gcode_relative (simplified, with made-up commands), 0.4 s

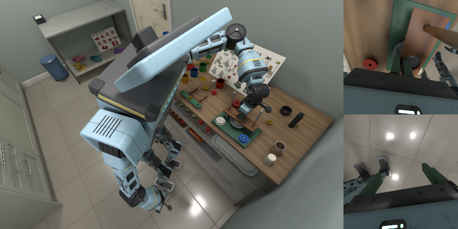R 118 -300 393, 0 0 -100, -2 -100 0, 110. L 462 225 943, -7 4 -100, -48 -88 0, 6. Base. Camera 349 -409 1716, -29 53 -80, 92 38 -8

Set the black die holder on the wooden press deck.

T2 G91 G1 X0.9 Y0.3 Z4.1 A0.0 B0.0 C-0.2 S20.9
